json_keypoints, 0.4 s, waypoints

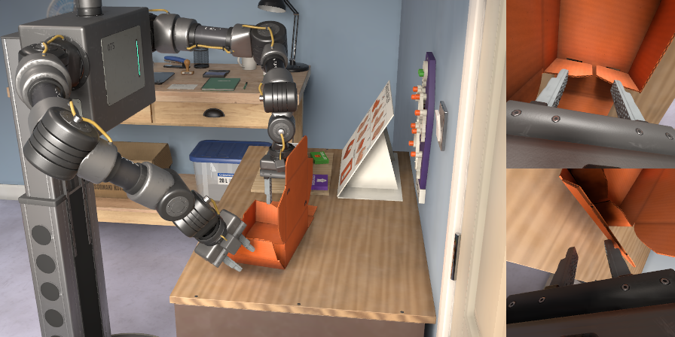R 516 -265 79, 32 59 -74, 41 62 67, 42. L 530 65 76, 1 0 -100, -100 5 -1, 66. Base. Camera 902 -1486 785, -26 90 -36, 96 27 -2
{"right": {"points": [477.8, -335.5, 168.7, 503.2, -284.2, 58.9, 528.5, -245.9, 99.8]}, "left": {"points": [528.4, 65.1, 196.0, 487.0, 67.1, 75.5, 572.8, 63.1, 76.6]}, "base": [0.0, 0.0, 0.000]}

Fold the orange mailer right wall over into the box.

{"right": {"points": [484.7, -316.9, 165.4, 514.1, -260.6, 59.0, 521.1, -217.0, 101.9]}, "left": {"points": [531.6, 66.3, 184.0, 487.6, 68.5, 64.3, 574.4, 64.6, 63.8]}}
